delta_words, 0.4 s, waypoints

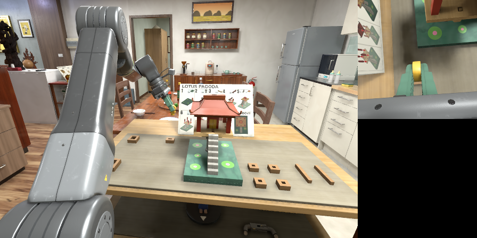R -32 245 823, 50 86 -7, -13 -1 -99, 11. Base. Camera 1299, 0 34 94, 100 0 0

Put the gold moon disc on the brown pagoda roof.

R right 72 up 112 near 52 tipaway 0 close 11 B500500500
